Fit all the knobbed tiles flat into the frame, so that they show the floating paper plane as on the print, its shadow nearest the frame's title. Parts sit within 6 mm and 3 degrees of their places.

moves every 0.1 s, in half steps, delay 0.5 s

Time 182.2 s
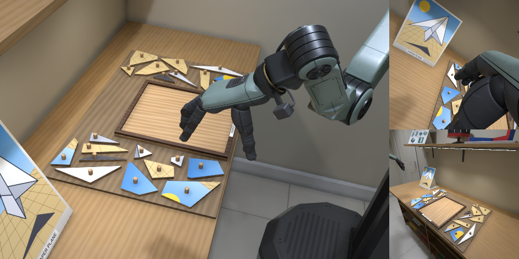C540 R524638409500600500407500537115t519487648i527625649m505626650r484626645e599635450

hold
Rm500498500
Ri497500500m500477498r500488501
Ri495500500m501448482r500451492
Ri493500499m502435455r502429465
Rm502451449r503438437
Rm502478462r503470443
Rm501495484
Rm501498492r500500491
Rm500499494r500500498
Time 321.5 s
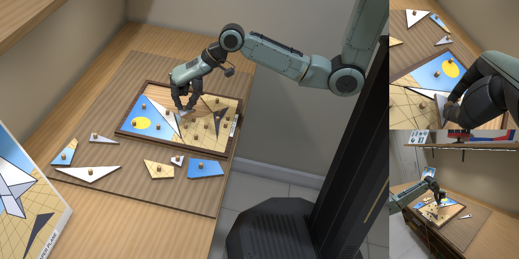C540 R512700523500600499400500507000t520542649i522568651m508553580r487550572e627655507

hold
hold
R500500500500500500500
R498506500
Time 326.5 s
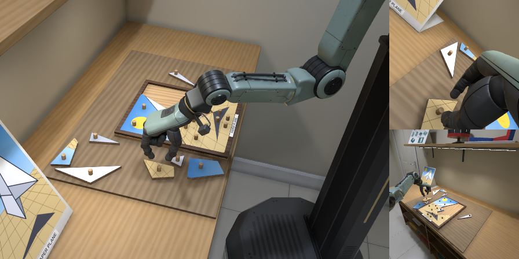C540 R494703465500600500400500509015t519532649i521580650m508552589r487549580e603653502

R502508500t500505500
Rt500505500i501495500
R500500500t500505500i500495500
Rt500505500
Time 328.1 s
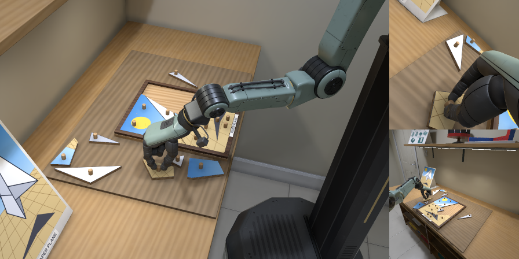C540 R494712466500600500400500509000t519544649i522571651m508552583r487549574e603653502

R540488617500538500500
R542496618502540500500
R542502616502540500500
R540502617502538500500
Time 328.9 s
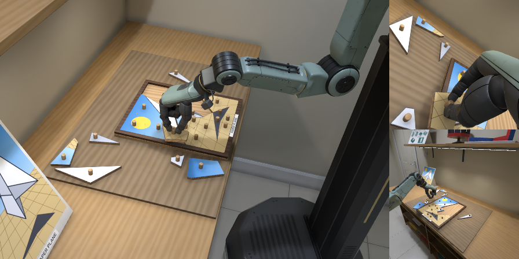C540 R505699498499600499410500544000t519544649i522571651m508552581r487550571e619655509

R534500595504532499500
R525500569504524499500
R513502538
hold
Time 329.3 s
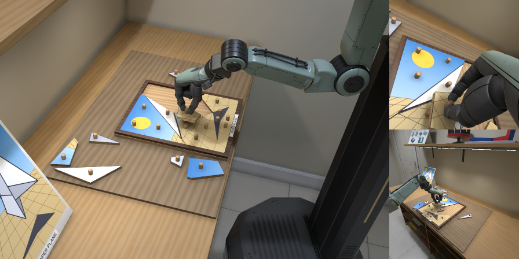C540 R515699523500600499427501568000t519544649i522571651m508552581r487550571e625655509

hold
hold
R502512500500508500500
R502524500500512500500
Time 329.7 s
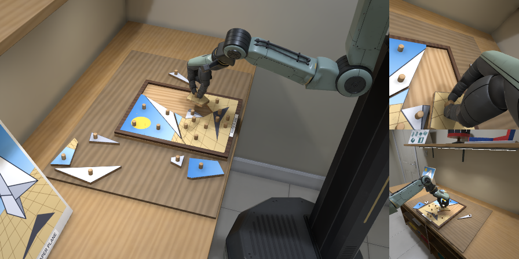C540 R521699542499600499443500582000t519544649i522571651m508552581r487550571e627655508

R500530500500508500500
R500532500
R500530500
R502524500
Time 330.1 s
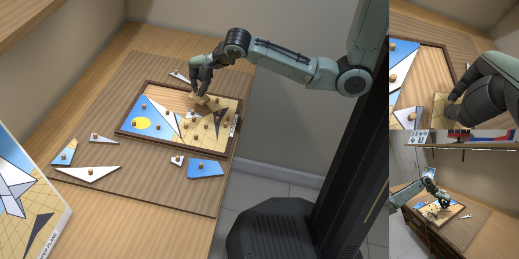C540 R521700542500600500443500582000t519544649i522571651m508552581r487550571e627655508

R507516493
R510506488
R512502486t502506499m500501499
R512500486
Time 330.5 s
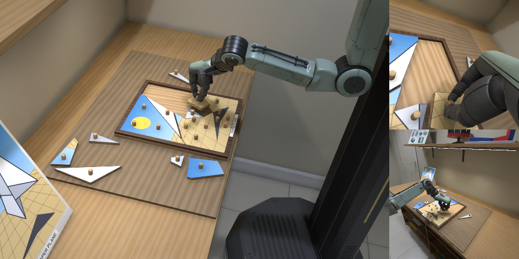C540 R522707543500600500448500585000t519544649i522571651m508552581r487550571e627655508

R508500488
R505502493
R502504498
R500504500
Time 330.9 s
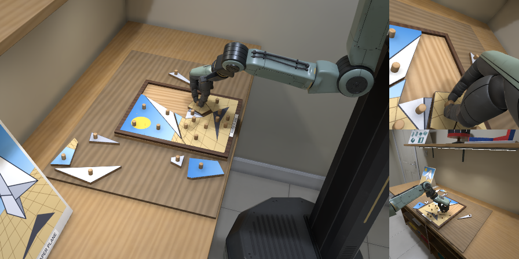C540 R523710541500600500448500585000t519544649i522571651m508552581r487550571e629654508

hold
hold
R500502500t501504499i500497499
Rt500499500i500499500
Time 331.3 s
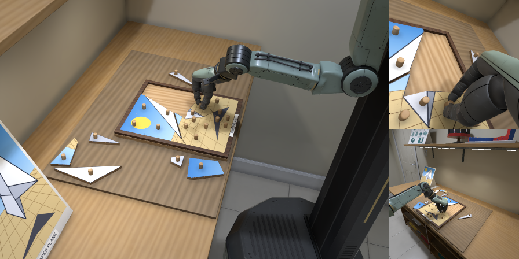C540 R525710539500600500448500585000t520544650i522570651m508553580r487550571e630654508

R500500500i500501500
Rt500499500
Rt500499500i500501500
Rt500499500i500501500
Rt500495500i499505500m500500501
R500498500t500493499i499507499m500499504r500499504
R500482500t500491499i499508499m500499506r500499506
R499468496500498500500t500494499i499505499m500499506r500499506
R494464481500488500500m500500505r500500504
R488468459500474500500r500500503
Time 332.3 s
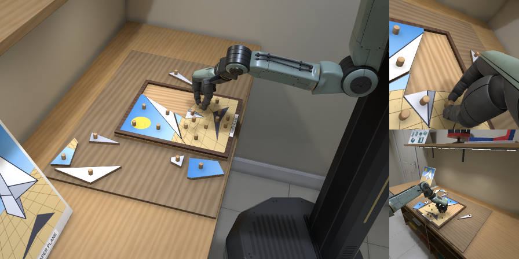C540 R525710539500600500448500585003t519541650i521572651m508553580r487550571e630654508

R480480426500454500500m499500503
R471490400500438500500i500499500
R469496388500430498500
R469500386498428500500
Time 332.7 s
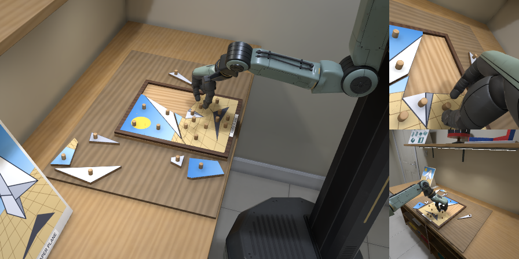C540 R524705538500600500446500584014t519533649i520580650m508552586r487548577e630654508

R467502386498428500500
R467500386498430500500
R469502388496430501500
R470504392496430501500
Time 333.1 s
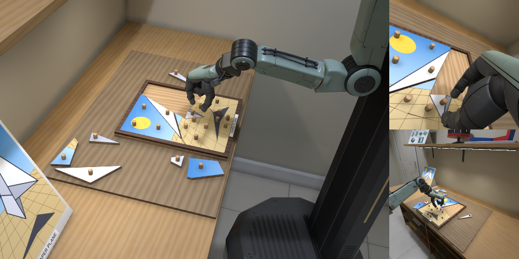C540 R519701520500600501419500558015t519532648i520580650m508552589r487549580e632654510

R473504407498442500500
R479504433496458501500
R489504463496476499500
hold
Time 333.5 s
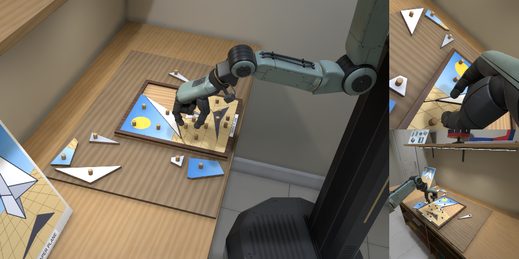C540 R512701495500600502400500507015t519532648i520580650m508552589r487549580e626655510

hold
hold
hold
hold
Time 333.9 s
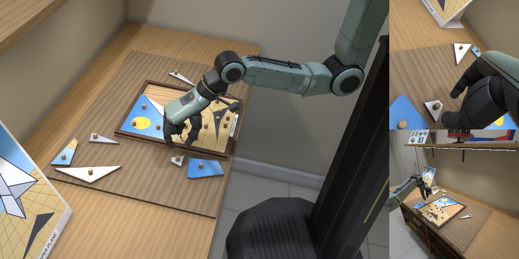C540 R507702477500600501405500469015t519532648i520580650m508552589r487549580e617655508

R498526502t500503500i500498500
R498548502t500505500i500496500
R498546502
R500534500t500504500i500496500
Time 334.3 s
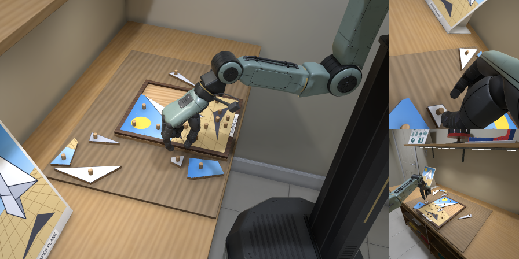C540 R507703476500600500406500467015t519532648i520580650m508552589r487549580e617655508

R500520500t500504500i500496500
R500508500i500496500
R500502500t500504500i500495500
Rt500504500i501495500
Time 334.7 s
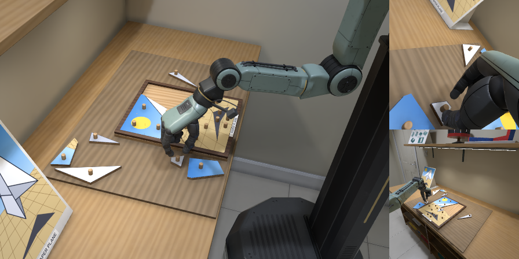C540 R507709477501600500406501467010t519535648i521578650m508552589r487549580e617655509

Rt500504500i501495500
Rt500501500i500497500
Rt500503499i500497499m500500499r500500499
Rt501504498i501496498m501500496r500500496
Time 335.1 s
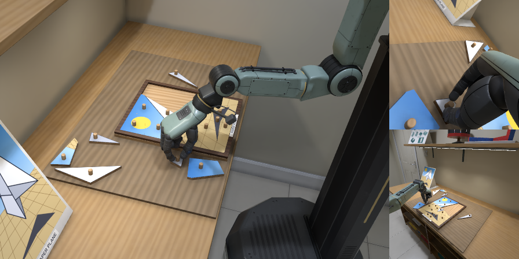C540 R507713477500600500405500467004t519540649i521573650m507552590r487549580e618655509

Rt501506498i501494498
Rm500500496r500500496
R500496500m500500496r500500497
R500478500m500500496r500500497
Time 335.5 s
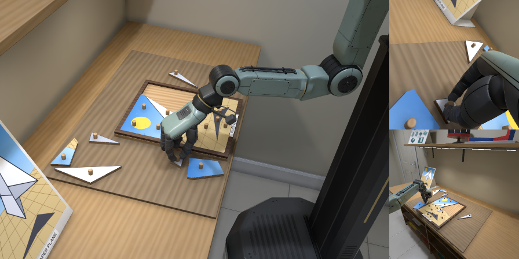C540 R507713477500600500405500467000t519542649i521570651m507552590r487549580e618655509

R500460502500502500500m500500496r500501497
R500452512500512500500
R501452526500528500500
R500462543500546500500
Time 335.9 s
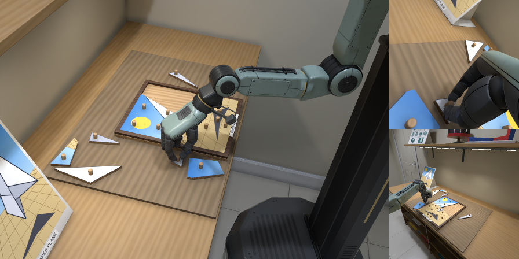C540 R507713477500600500405500467000t520542648i522569650m508552585r487549575e618655509

R500476557502560500500
R502488565502570500500
R502496567502572500500
R501500569502574500500
